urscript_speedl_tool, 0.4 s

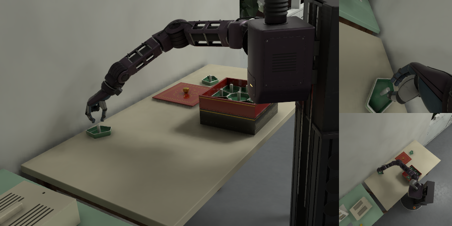R -319 609 1398, -5 100 0, -99 -5 -9, 19, tips 12 23 105, 20 56 106, 6 55 106, -8 34 55, -18 33 50. Base. Camera 673, -3 40 92, 100 8 0

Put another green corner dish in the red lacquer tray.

speedl(in_tool([0.002, 0.000, 0.015, 0.00, 0.00, 0.02]), a=5)
rq_move(194)
set_thumb([0.000, 0.000, 0.000])
set_index([0.000, 0.000, 0.000])
set_middle([0.000, 0.000, 0.000])
set_ring([0.000, 0.000, 0.000])
set_little([0.000, 0.000, 0.000])
set_base([0.000, 0.000, 0.000])
